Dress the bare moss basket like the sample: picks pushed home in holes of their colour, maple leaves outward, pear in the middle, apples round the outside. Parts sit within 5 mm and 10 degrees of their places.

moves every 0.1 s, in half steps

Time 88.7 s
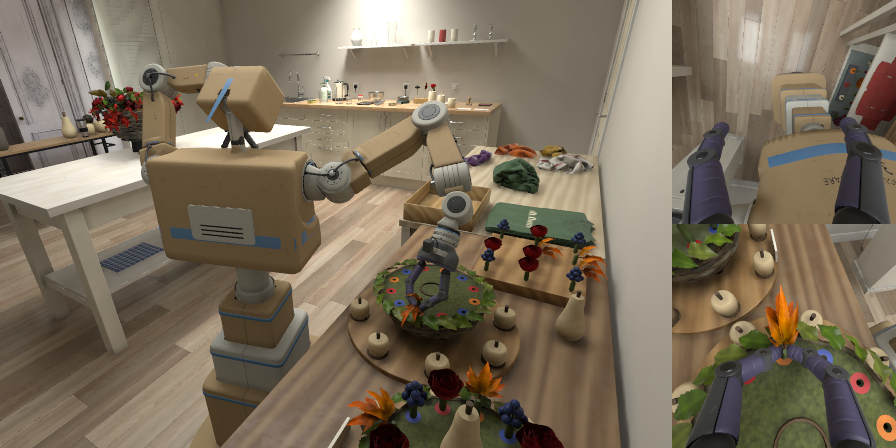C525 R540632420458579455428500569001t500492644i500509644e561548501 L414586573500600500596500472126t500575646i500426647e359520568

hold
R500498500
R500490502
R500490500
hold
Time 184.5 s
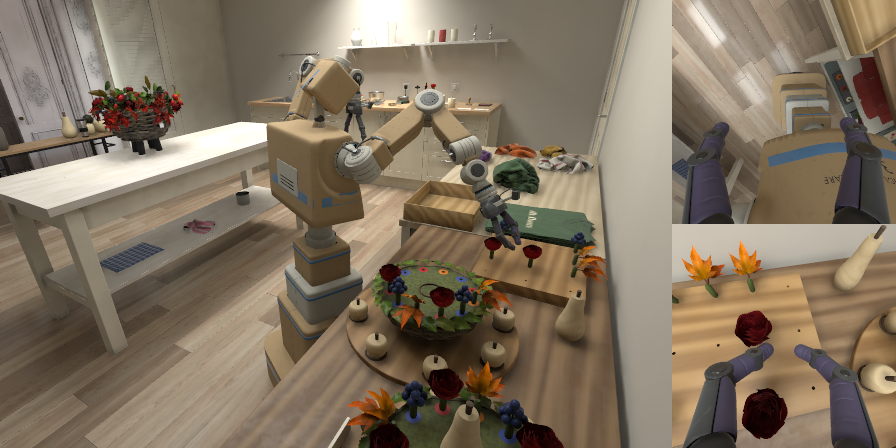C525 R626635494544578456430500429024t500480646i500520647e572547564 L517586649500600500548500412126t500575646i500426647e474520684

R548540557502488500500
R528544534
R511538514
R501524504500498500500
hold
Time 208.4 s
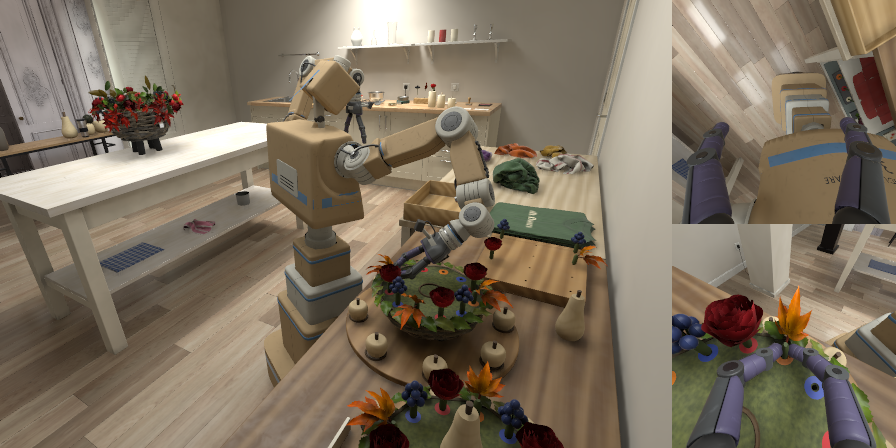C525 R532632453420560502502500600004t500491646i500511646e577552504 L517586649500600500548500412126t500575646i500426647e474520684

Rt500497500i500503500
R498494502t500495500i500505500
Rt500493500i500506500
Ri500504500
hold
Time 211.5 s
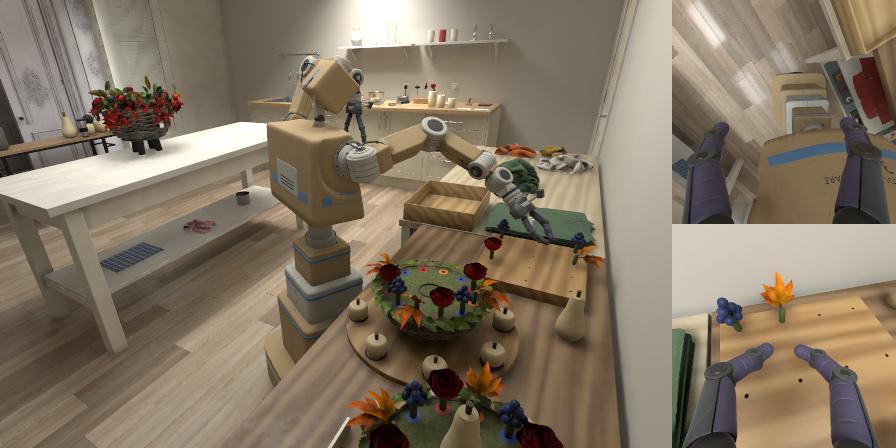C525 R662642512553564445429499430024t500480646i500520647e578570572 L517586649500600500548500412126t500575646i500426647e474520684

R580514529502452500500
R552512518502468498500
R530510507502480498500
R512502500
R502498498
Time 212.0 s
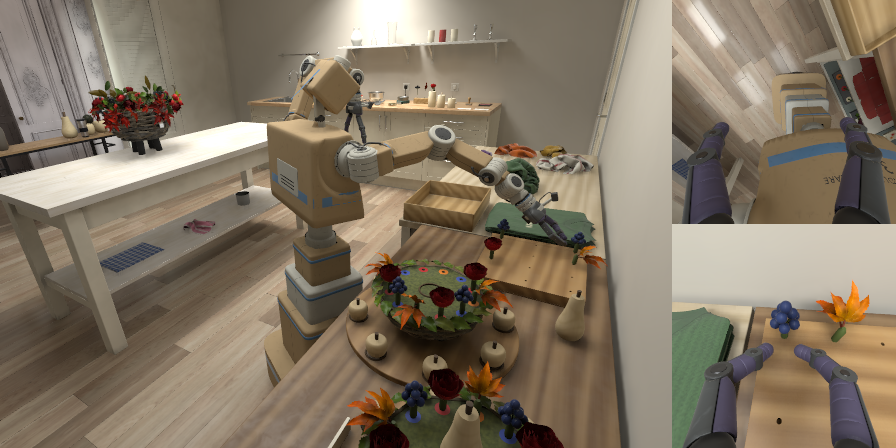C525 R676646518566564461450500413024t500480646i500520647e582575565 L517586649500600500548500412126t500575646i500426647e474520684

hold
hold
hold
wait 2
R496494499
hold
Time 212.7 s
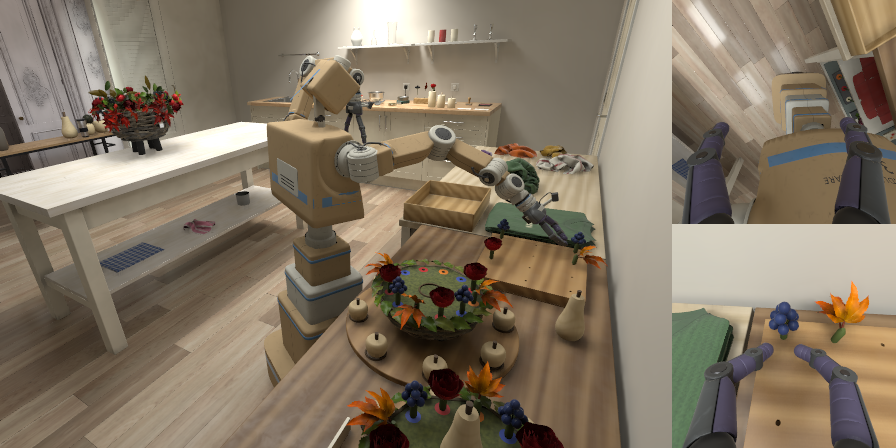C525 R676646517566564462450500414024t500480646i500520647e582575565 L517586649500600500548500412126t500575646i500426647e474520684

hold
hold
R507502495
R519506491
R526510486
R527510481t500504500i500495500
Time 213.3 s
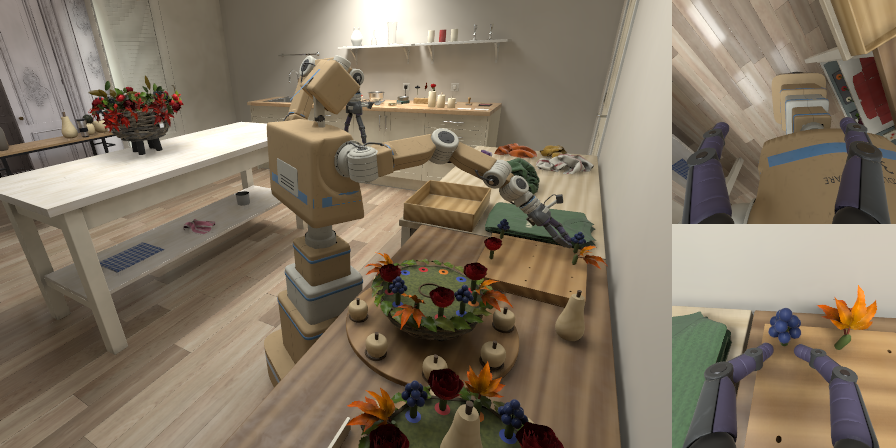C525 R679648515566564461450500414024t500480646i500520647e584578561 L517586649500600500548500412126t500575646i500426647e474520684

R522508484
R514504489t500504500i500495500
R506500497t500504500i500495500
R500496500t500504500i500495500
Rt500504500i500495500
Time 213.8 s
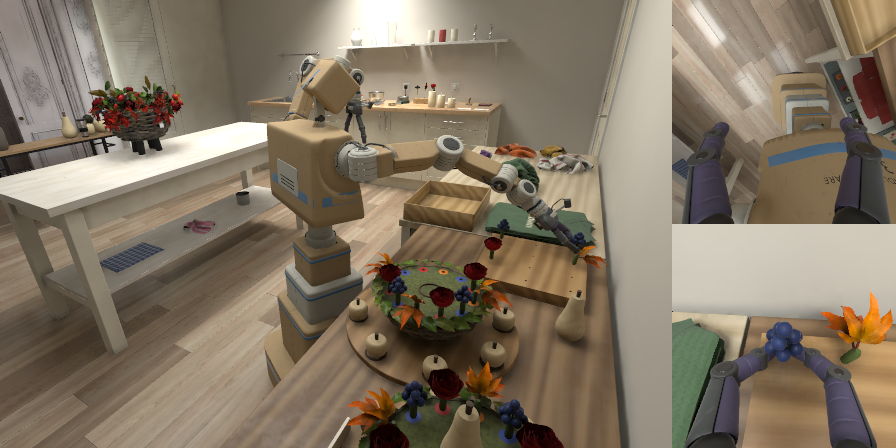C525 R684650513566564461450500414011t500486646i500513647e587582555 L517586649500600500548500412126t500575646i500426647e474520684

Rt500505500i500499500
Rt500504498i500493497
Rt500508496i500486493
Rt500511494i500479490
R496496503i500481491
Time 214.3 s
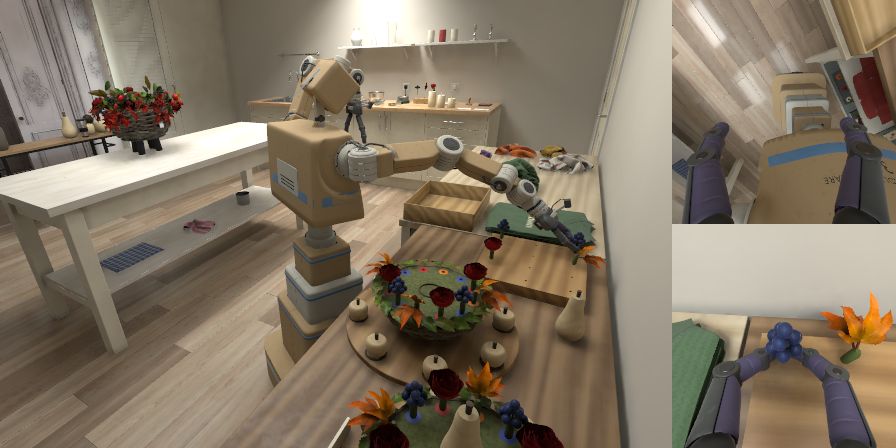C525 R684650513566564462450500414006t500488645i500511646e587582555 L517586649500600500548500412126t500575646i500426647e474520684

Rt500511495
hold
hold
R496484503
R496470501
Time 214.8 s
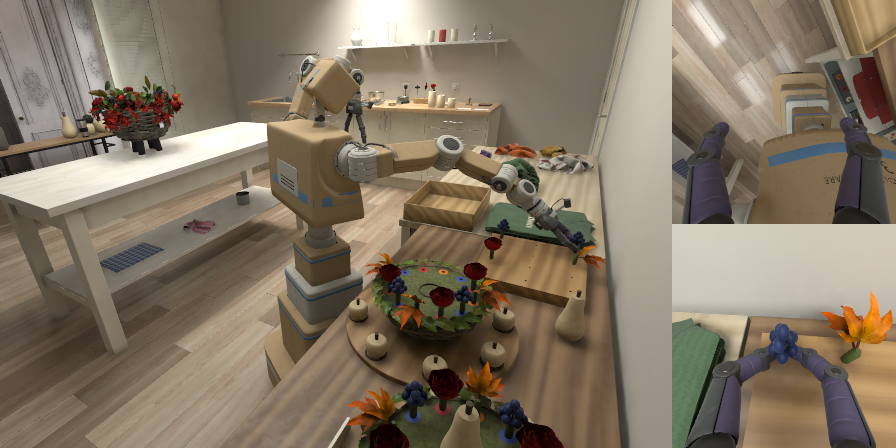C525 R683649513566564461450500414004t500489645i500509645e586581556 L517586649500600500548500412126t500575646i500426647e474520684

R496450501
R489436498500502500500
R469434487500512500500
R447444474500522500500e482450525
R420458459500534500500
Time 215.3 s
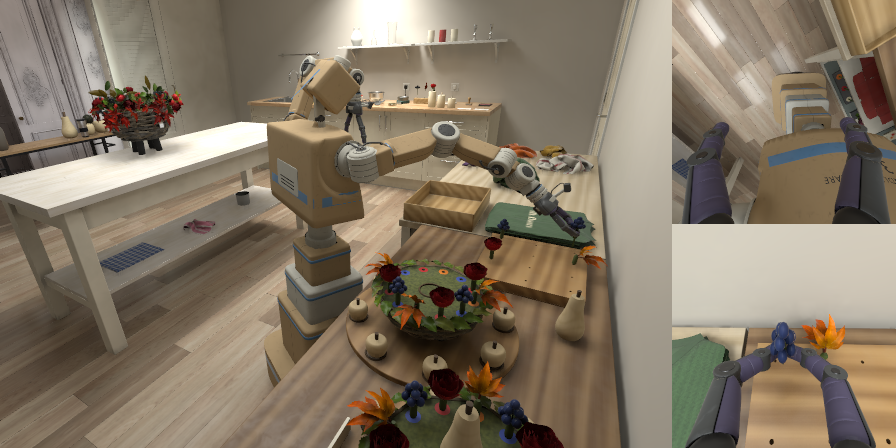C525 R678635510563564457443500418003t500489645i500508645e583570560 L517586649500600500548500412126t500575646i500426647e474520684

R400468448500542500500
R391474443498546500500
R387476442498550502500
R387476440500550502500i500485493e480470515
R384474438500552500500e483470509
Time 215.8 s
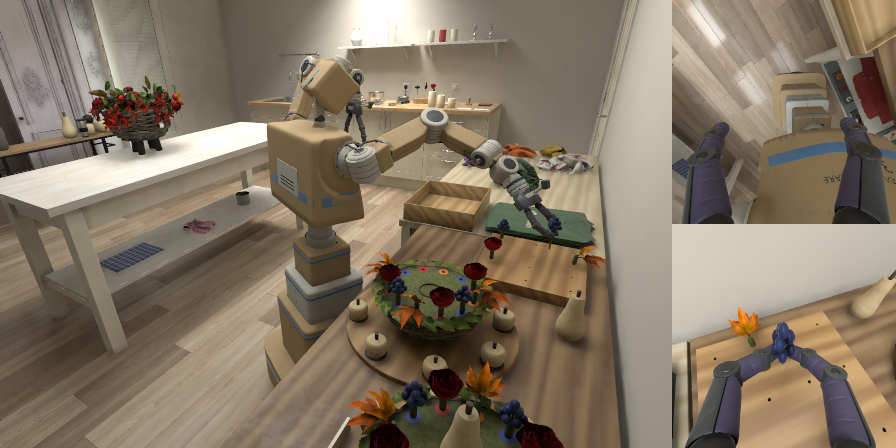C525 R650629495541564436415500447002t500489645i500508645e576561569 L517586649500600500548500412126t500575646i500426647e474520684

R384476438498552500500e487474504
R389476439498550502500
R386476438500550502500
R388476438500550500500
R388476438498550500500
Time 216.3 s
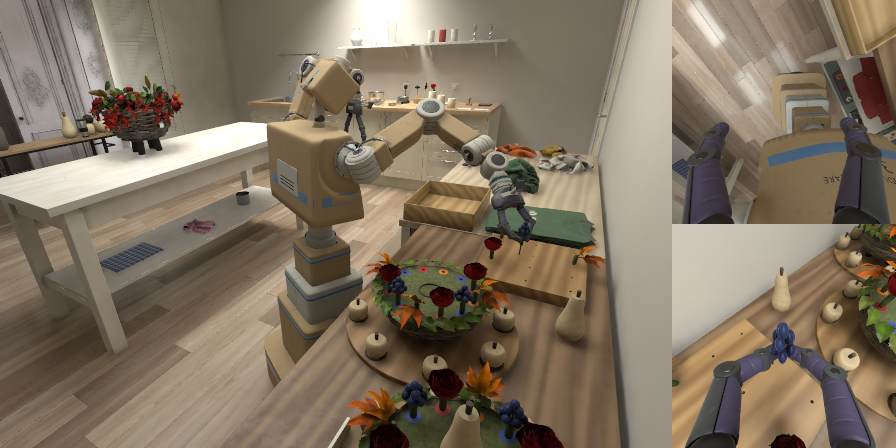C525 R619623479509565424401501489002t500489645i500508645e574554568 L517586649500600500548500412126t500575646i500426647e474520684

R386474436498550502500e507480470
R386476436500550502500e510478462
R388476438500550500500e513482455
R391480439500548500500e516486451
R399488442498544500500e517490446
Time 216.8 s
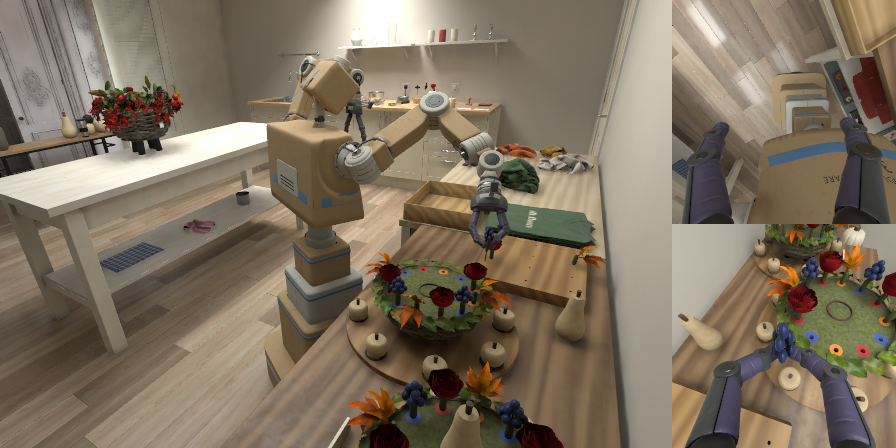C525 R589617462475565428406500533002t500489645i500508645e576548558 L517586649500600500548500412126t500575646i500426647e474520684

R417502453498536502500e520502450
R438516466500526502500
R462518480500516500500
R483514493
hold
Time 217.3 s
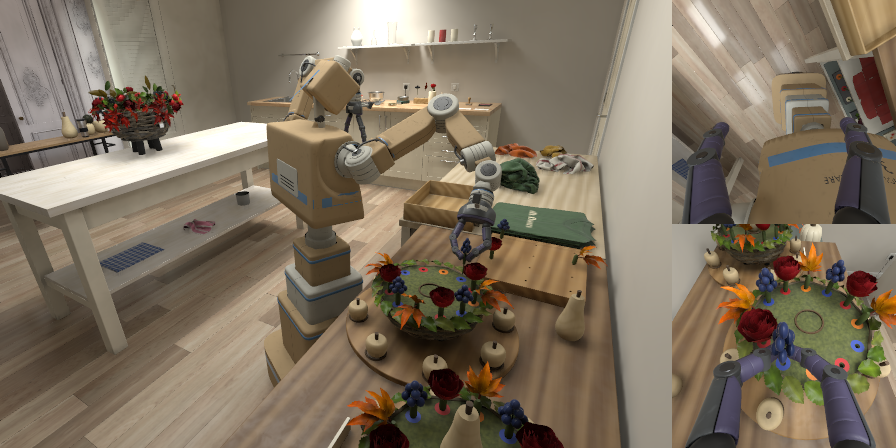C525 R575621454460565435415500552002t500489645i500508645e580549548 L517586649500600500548500412126t500575646i500426647e474520684

hold
hold
hold
R496504499
R493512497
R493514497
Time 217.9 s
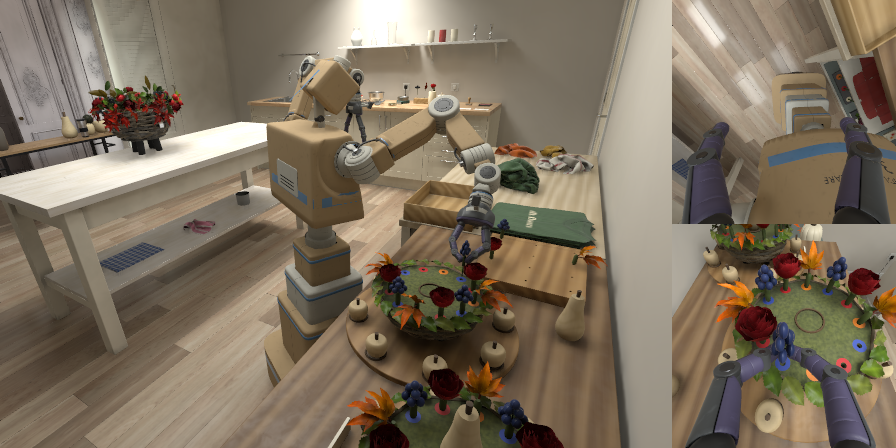C525 R575623453460564435415500552002t500489645i500508645e581550547 L517586649500600500548500412126t500575646i500426647e474520684

R496512499
R496506501
hold
hold
hold
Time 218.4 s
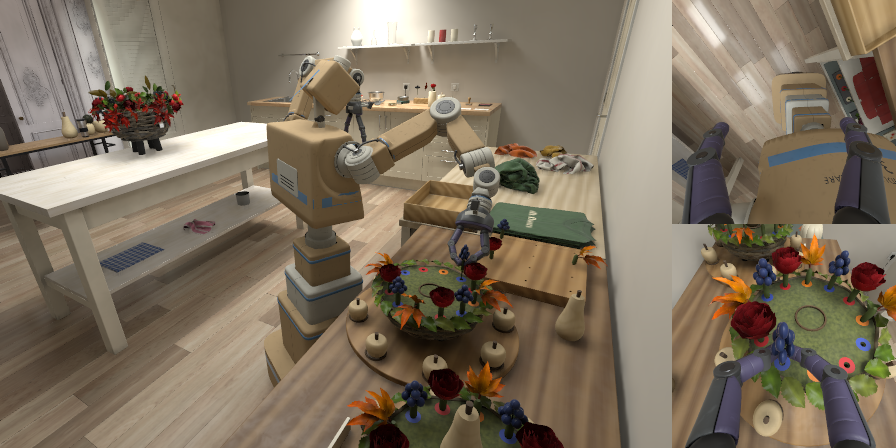C525 R574625453460564435415500552002t500489645i500508645e582551547 L517586649500600500548500412126t500575646i500426647e474520684

R498514502
R498528502
R498534500
R496530499
R496522499
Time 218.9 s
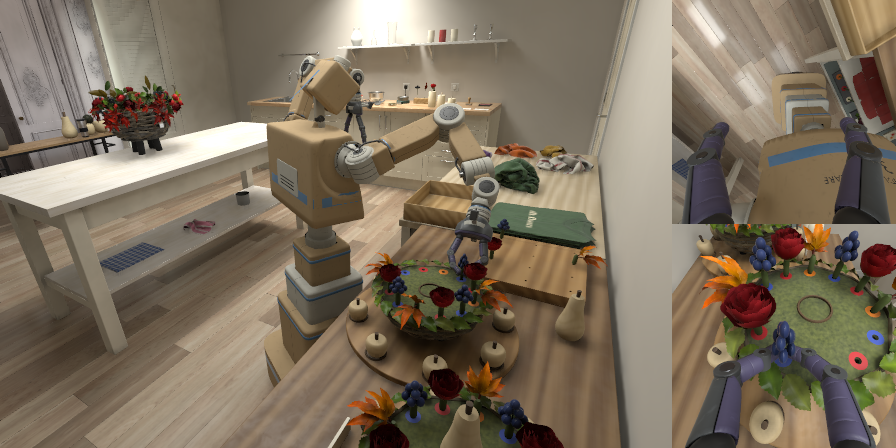C525 R574632453460564434415500552002t500490644i500508645e584556546 L517586649500600500548500412126t500575646i500426647e474520684

R496516501
R496514501502500500500
hold
Rt500510496i500487495
hold
R498508500
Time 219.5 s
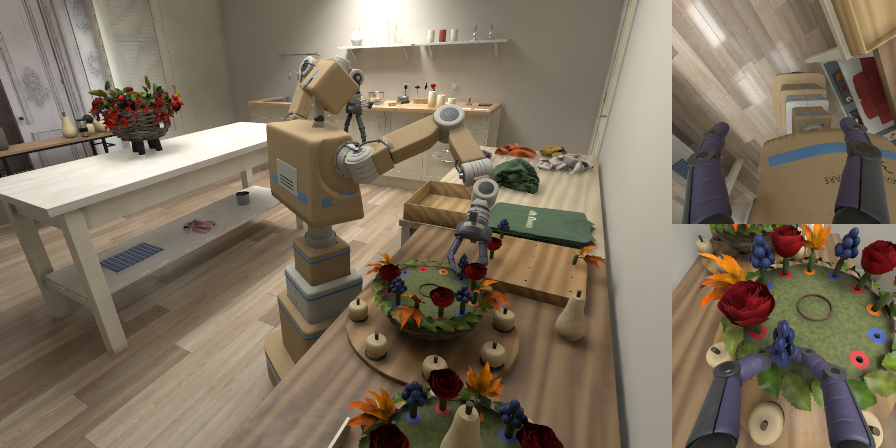C525 R574633453460564434415501552001t500490644i500508645e584557546 L517586649500600500548500412126t500575646i500426647e474520684

R498498500
R498490502
R498490502
hold
R496492503t500511495i500485493
hold
Rt500509496i500488495
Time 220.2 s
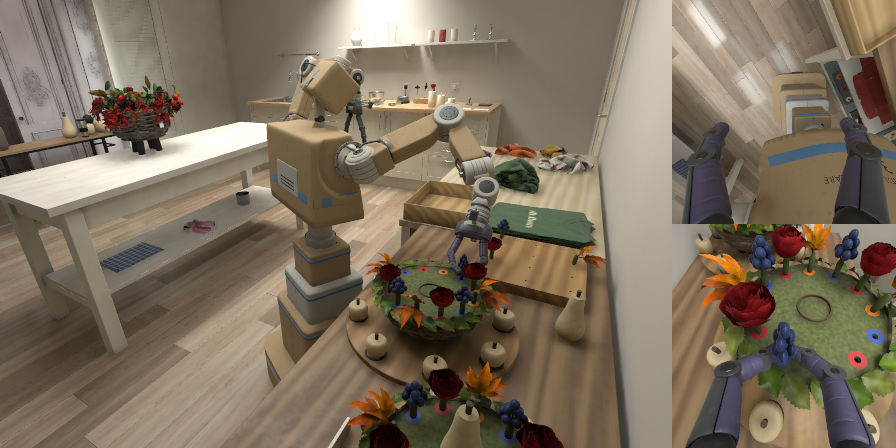C525 R574632453460565435415500552002t500489645i500508646e584556546 L517586649500600500548500412126t500575646i500426647e474520684

Rt500503499i500496499
Rt500499500i500501500
Rt500497500i500503500
Rt500496499i500505499
Rt500494500i500508500
Ri500506501
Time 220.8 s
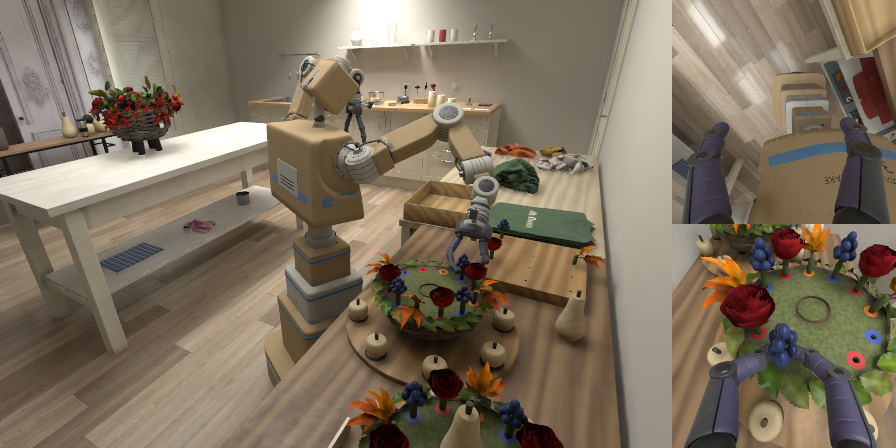C525 R574631453460564435415500552013t500484645i500513646e584555546 L517586649500600500548500412126t500575646i500426647e474520684

Rt500498501i500504501
hold
R501494506i500501500
R506490513
R514484524
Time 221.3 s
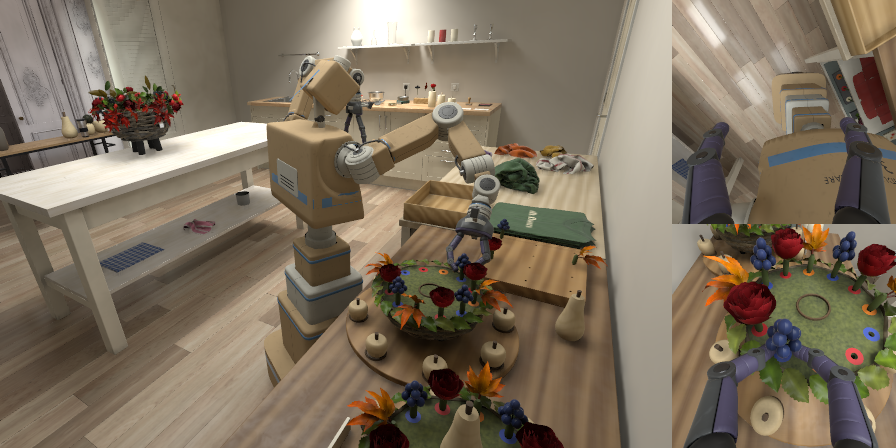C525 R576630455460564435415500552019t500482646i500517646e583555547 L517586649500600500548500412126t500575646i500426647e474520684

R522478533500498500500t500498500i500502500
R536474533500492500500e486486527
R551476524500486500500e489492522
R563488514500480500500e497504517
R566500509500478500500e502514512
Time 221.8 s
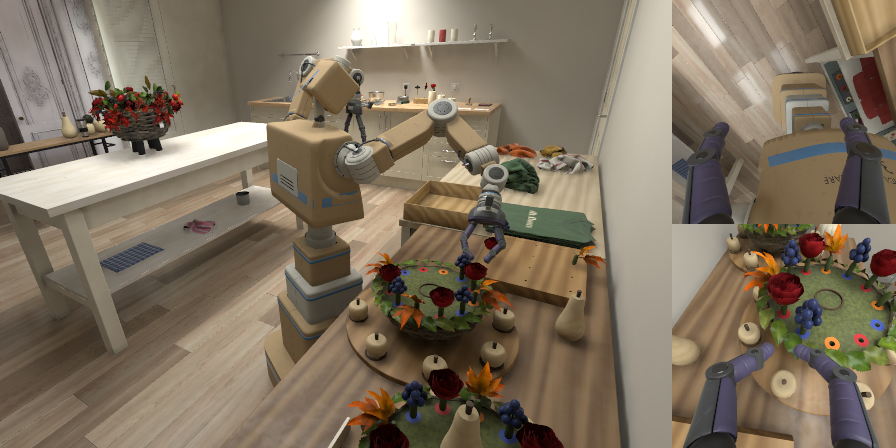C525 R589626461468564431409500542022t500480646i500519647e581553553 L517586649500600500548500412126t500575646i500426647e474520684

R550506506500482500500e505514505
R529504503500488498500
R512500500500494498500
hold
hold
B500500501
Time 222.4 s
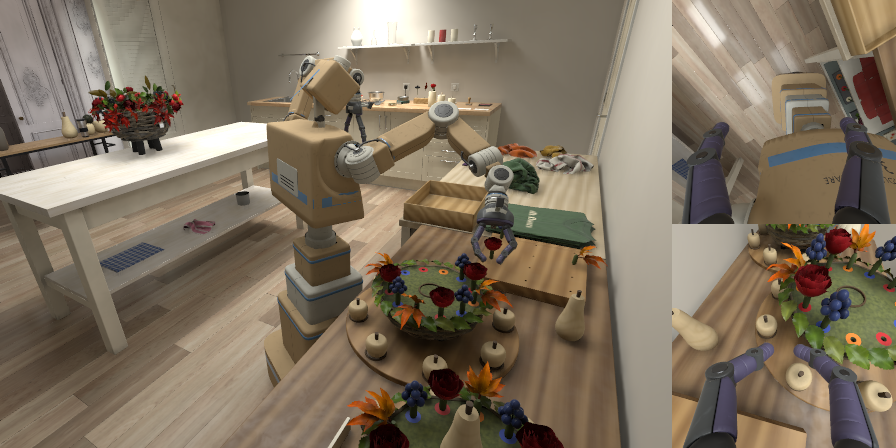C525 R595628462473564428406500535023t500480646i500519647e581555554 L517586649500600500548500412126t500575646i500426647e474520684

B498499510
B495496527
B492493544
B489491556
B488490562
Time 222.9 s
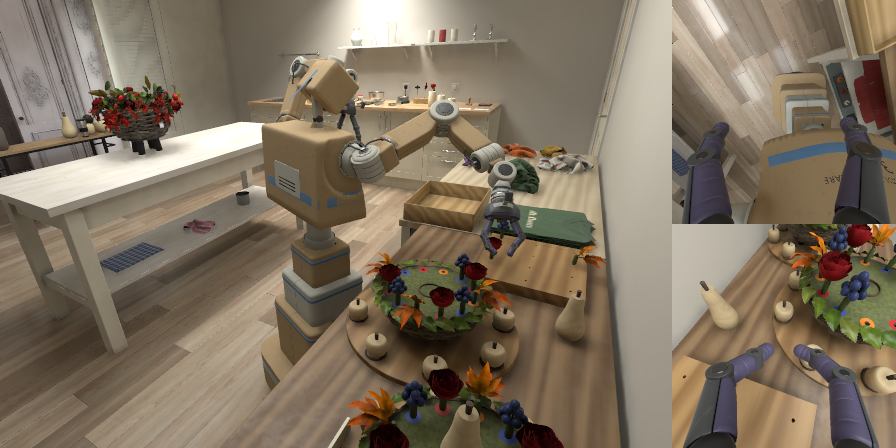C525 R608628472482564426403500524023t500480646i500519647e583555562 L508586649500600500558500418126t500575646i500426647e462520680

B488490562
B490492552
B493494538
B497497518
hold
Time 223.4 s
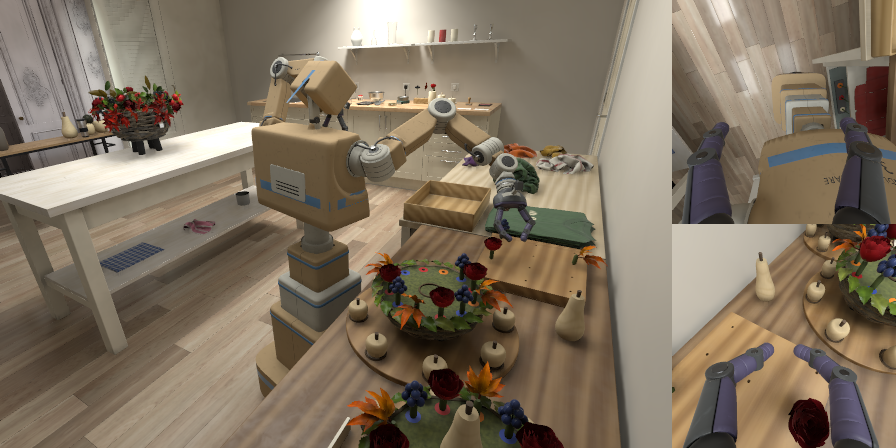C525 R623628490494564424400500508023t500480646i500519647e584555575 L496586648500600500570500429126t500575646i500426647e445520670

hold
R496496501
hold
hold
hold
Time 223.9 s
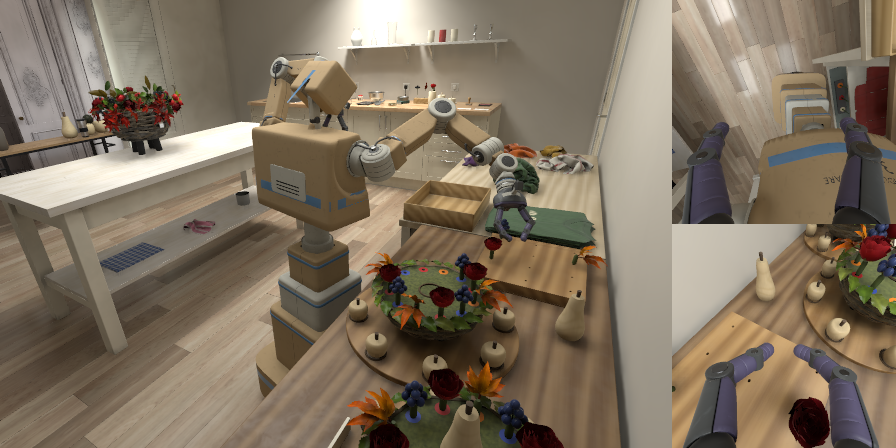C525 R623628490494564424400500508023t500480646i500519647e584555575 L496586648500600500570500429126t500575646i500426647e445520670

R509500503500496500500
R524506508500490500500
R547518516500480500500
R569526523500472500500
R587532526500464500500
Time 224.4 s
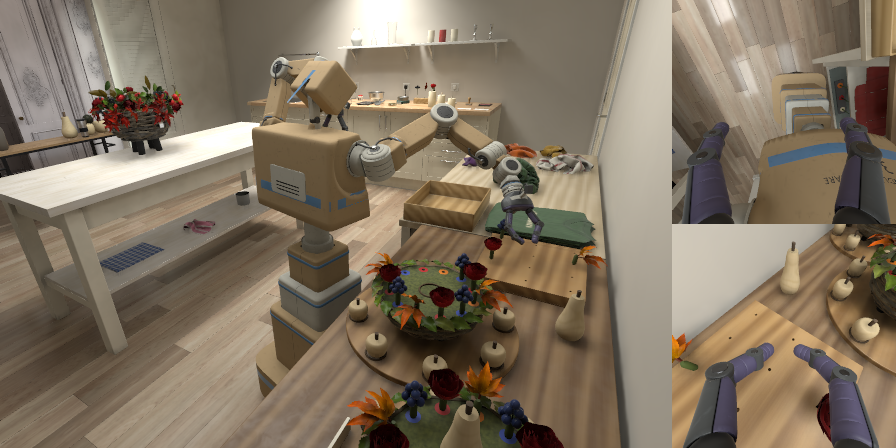C525 R636632494506564424400499492023t500480646i500519647e586559575 L496586648500600500570500429126t500575646i500426647e445520670

R596536529500460498500
R600538530500460498500
R598536530502460498500
R590532528502462500500
R577526524500466498500
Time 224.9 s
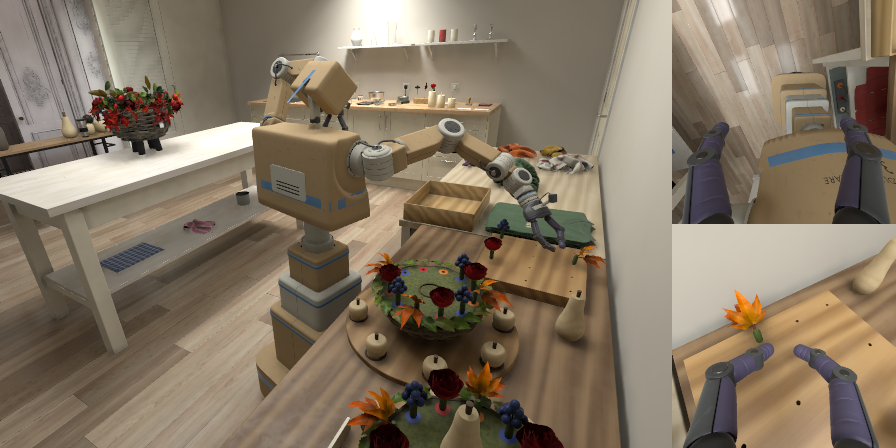C525 R663643501531564430409499458023t500480646i500519647e591571572 L497586648500600500570500429126t500575646i500426647e445520670

R554518517500476498500
R530508509502486498500
R513500504
hold
hold
hold
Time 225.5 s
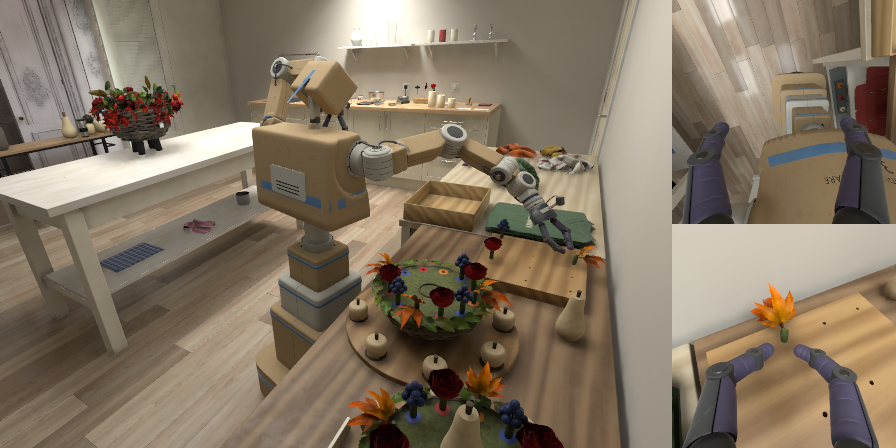C525 R669645503538564434413500451023t500480646i500519647e593575570 L496586648500600500570500429126t500575646i500426647e445520670

R503500491
R507506483
R512512474500502500500
R513514471t500505500i500495500
R510512476
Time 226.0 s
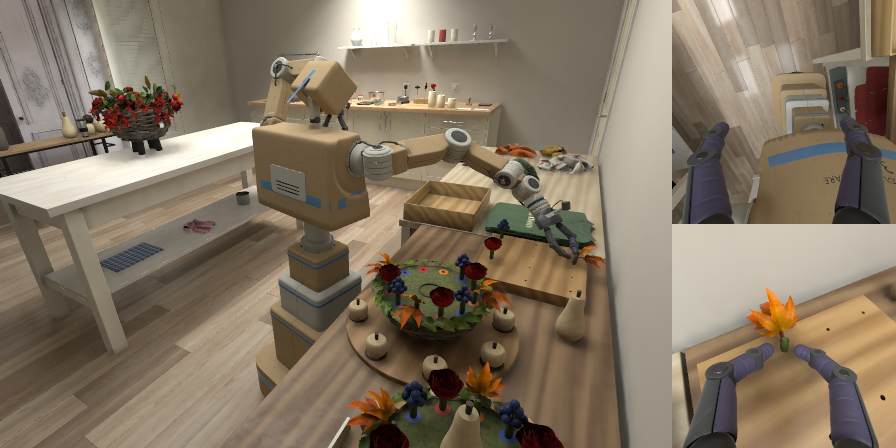C525 R672648498537564433413500452021t500481646i500518647e596579565 L497586648500600500570500429126t500575646i500426647e445520670

R508506485t500505500i500495500
R503502491t500505500i500495500
Rt500505500i500495500
Rt500505500i500495500
Rt500502499i500495498
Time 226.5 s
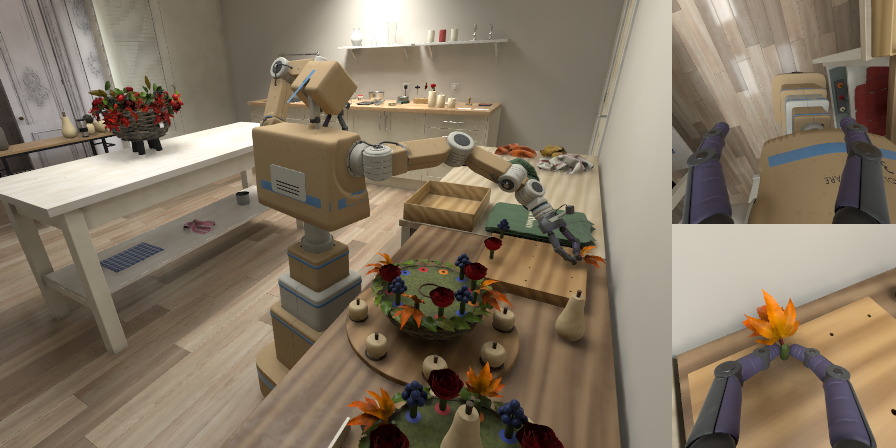C525 R673650496537564433413500451009t500488647i500513647e597581562 L496586648500600500570500429126t500575646i500426647e445520671

R498494500t500507496i500488494
R498484500t500511494i500481491
R496470501t500513494i500482491e500478500
R494450501i500482492
R495432505500496500500
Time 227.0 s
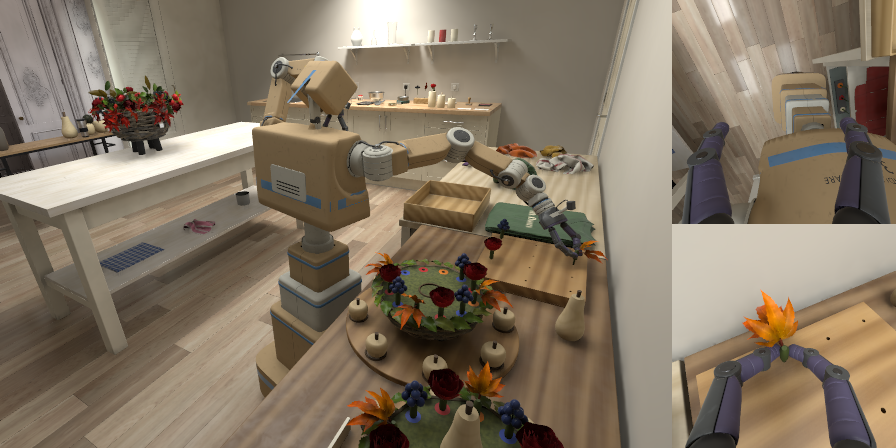C525 R673645496537564433413500451006t500489645i500511646e597576563 L497586648500600500570500429126t500575646i500426647e445520670

R491418522500484500500t500510496i500485493
R484414539500470500500t500506498i500490496
R477408559498452500500t500504498i500492497
R473408571498440500500e443418546
R472408578500436500500t500506497i500491496e442414528
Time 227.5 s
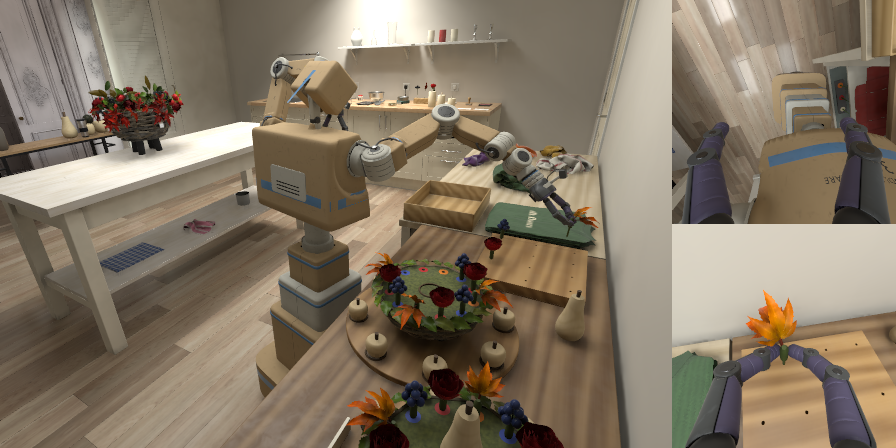C525 R670622509558564449434500425006t500488645i500511646e586557574 L496586648500600500570500429126t500575646i500426647e445520670

R474410577500436500500t500508497i500489495e445416509
R478416573500438500500t500509497i500487495
R481424566500444502500t500510496i500485494
R484440551502454502500t500511495i500483492
R489460534502470500500t500511495i500482492
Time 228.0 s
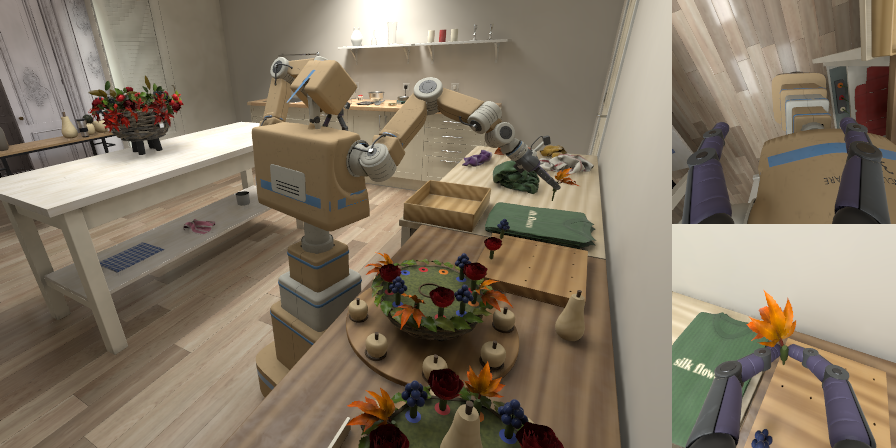C525 R665602528575564485481500402005t500490645i500511646e573538573 L496586648500600500570500429126t500575646i500426647e446520670

R495480517500484500500
R497492507
hold
hold
hold
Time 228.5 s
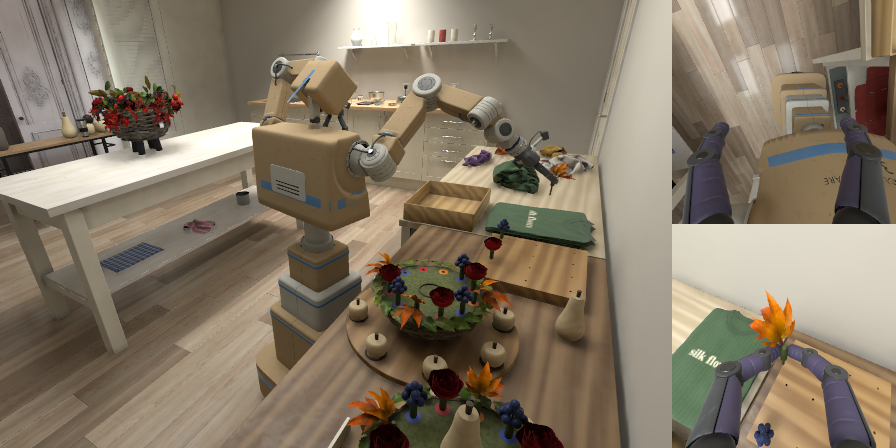C525 R665600530576564490488500401004t500490645i500510646e572536571 L496586648500600500570500429126t500575646i500426647e446520670

B495500498
B486501495
B476502491
B466502487
B456502483
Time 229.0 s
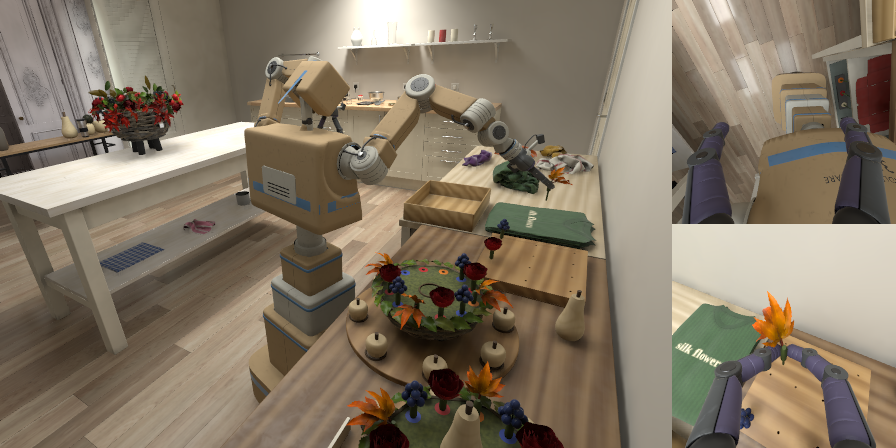C525 R654600517576564488484500401003t500490645i500509646e565535563 L490586640500600500568500427126t500575646i500426647e440520665

B449503480
B444504477
B437505474
B434505474
B432505473
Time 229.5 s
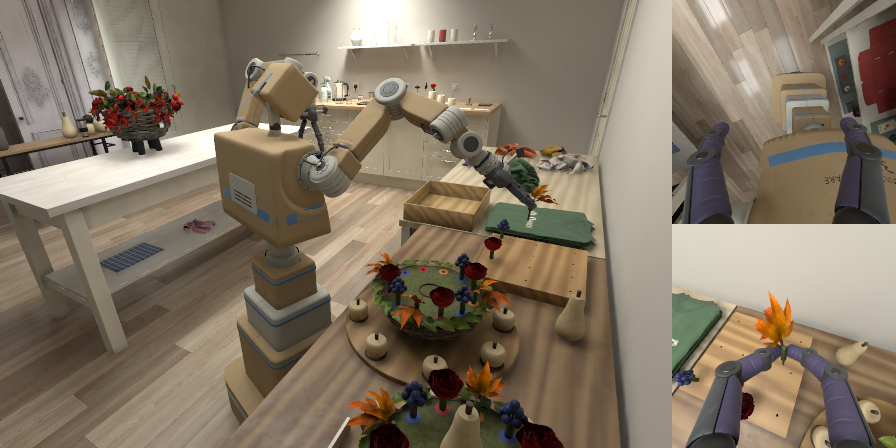C525 R623599480574564481476500403003t500490645i500509646e539535535 L469586617500600500561500421126t500575646i500426647e424520648

B431505473
B430505472
B433505473
B437505475
B443504478
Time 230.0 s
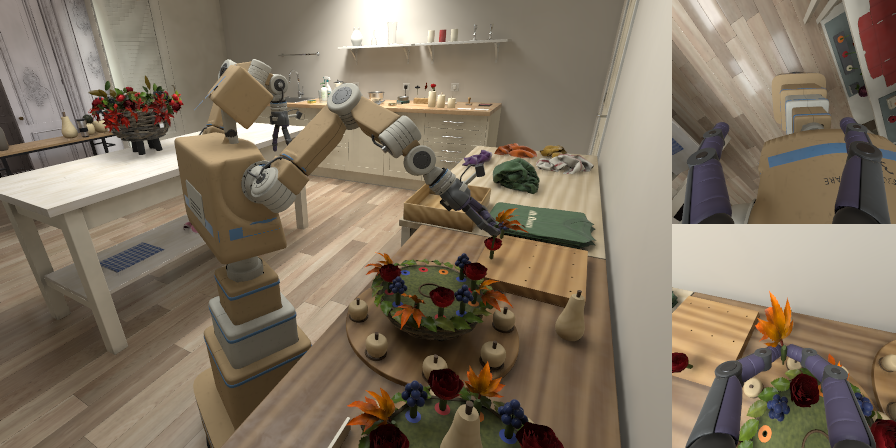C525 R584600444572564474466500406002t500490645i500509646e506536507 L446586595500600500553500415126t500575646i500426647e403520630

B449504480
B459503483
B467502487
B475501491
B486501494
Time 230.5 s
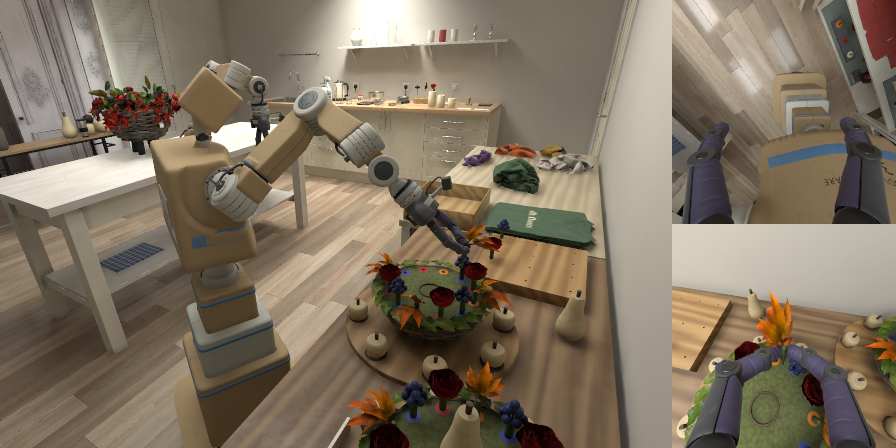C525 R563600426571564470462500408002t500490645i500509646e486536491 L432586585500600500549500413126t500575646i500426647e390520620

hold
hold
hold
hold
hold
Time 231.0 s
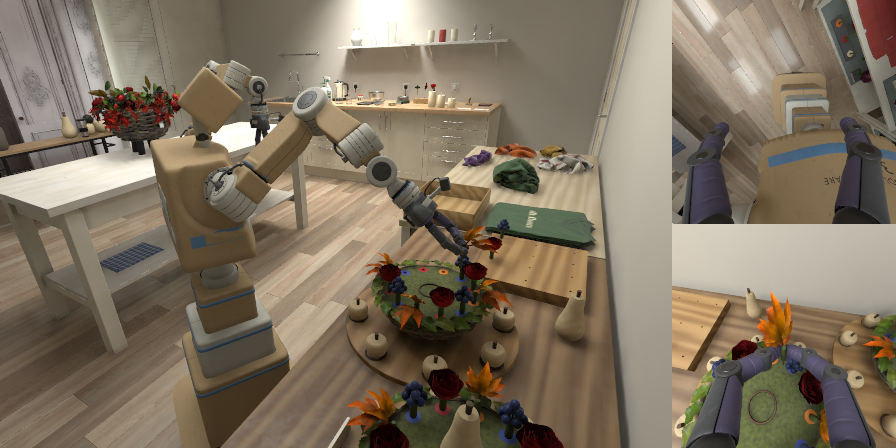C525 R563600426571564470461500408002t500490645i500509646e485536490 L432586585500600500548500412126t500575646i500426647e389520620

hold
hold
hold
R498502511500492500500
R496510525500480500500
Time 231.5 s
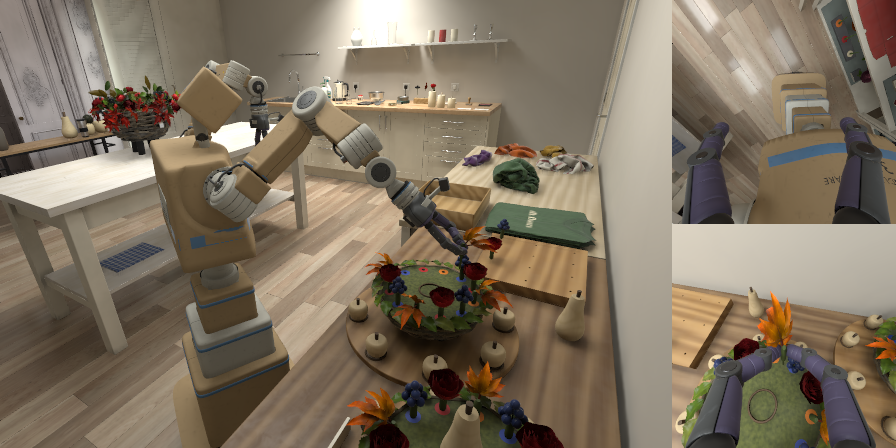C525 R563600427572564473465500406002t500490645i500509646e485536490 L432586585500600500548500412126t500575646i500426647e389520620

R497522545500464500500
R498534563500450500500
R500540575502440500500
R501542581502434500500e522504436
R504542583502432500500e525514431
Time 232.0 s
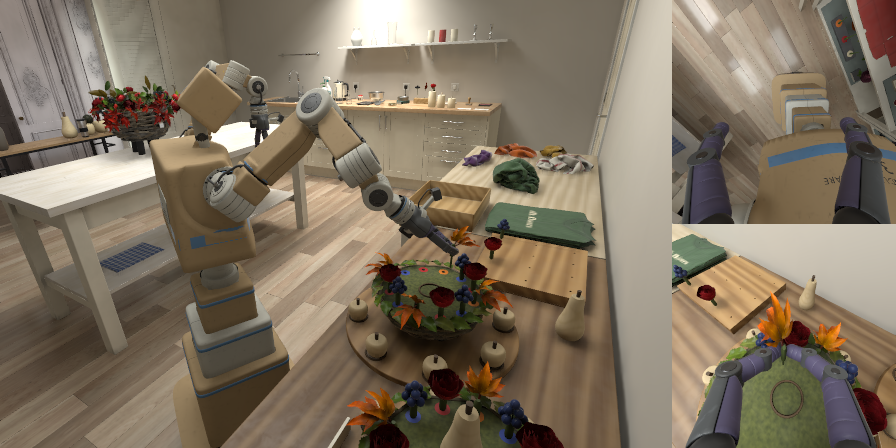C525 R564611446576564510514500401002t500491645i500509646e488536480 L432586585500600500548500412126t500575646i500426647e389520620

R503540581502436500500e530526436
R503538568500444500500e530532450
R501534555500454500500e523528454
R500526535502472500500e514518461
R499514516502488500500e504508475
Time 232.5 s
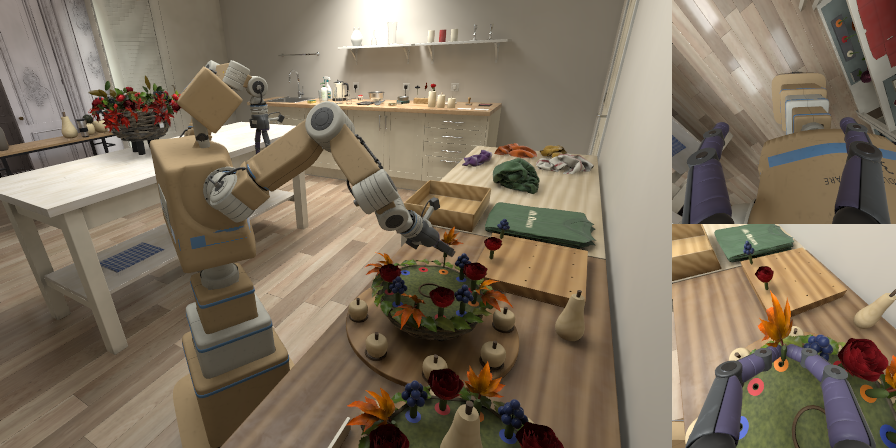C525 R565621461566564539551500414002t500491645i500509646e494542467 L432586585500600500548500412126t500575646i500426647e389520620

hold
hold
R496496501
hold
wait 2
R498504502500510500500
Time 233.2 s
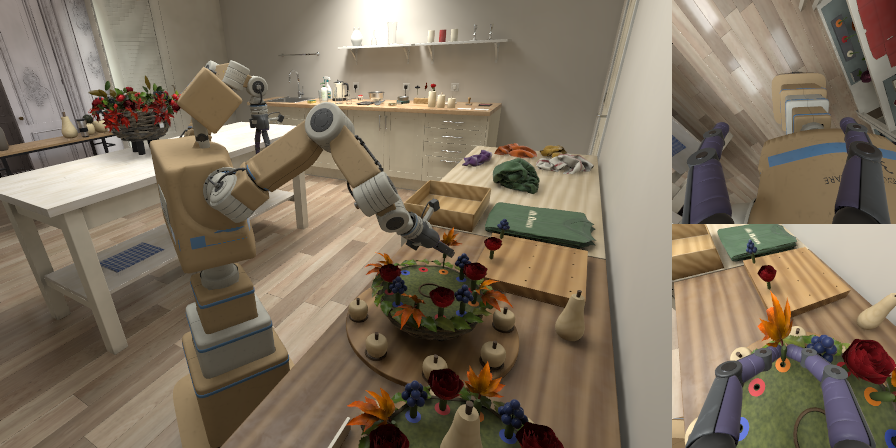C525 R565621462566564539551500414002t500491645i500509646e494542466 L432586585500600500548500412126t500575646i500426647e389520620

R501510504500520500500
R499512504500516500500
R496512503
R498508500
hold
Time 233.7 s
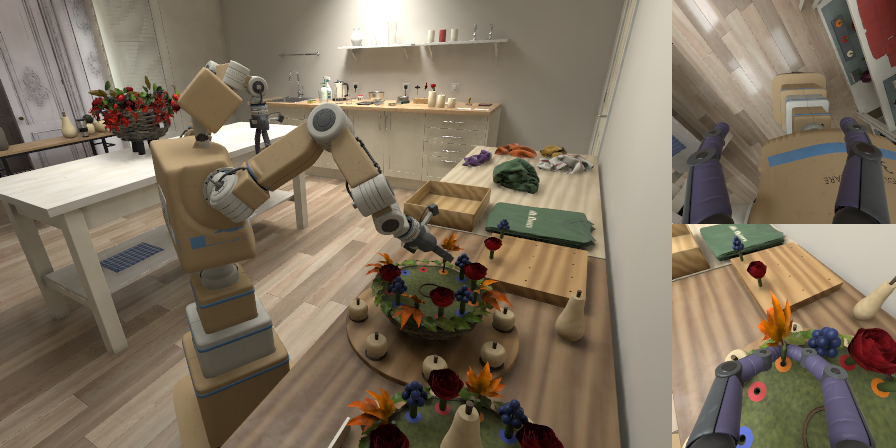C525 R565625462569565533543501410002t500491645i500509646e494543470 L432586585500600500548500412126t500575646i500426647e389520620

hold
hold
R496512501500502498500
R496528499500504498500 L496498501
R496532499
